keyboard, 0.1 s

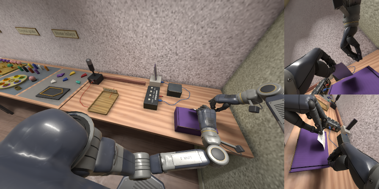R 448 482 355, -1 100 1, -74 -1 67, 0, tips 15 41 124, 21 51 125, 5 49 125, -12 51 122, -28 90 109. L 341 445 318, 18 57 80, -12 82 -56, 0, tips 14 -39 123, 23 -49 125, 6 -51 124, -10 -43 56, -22 -42 51. Base. Head 30 44. Camera 627, 0 70 72, 100 0 0

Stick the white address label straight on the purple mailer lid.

-
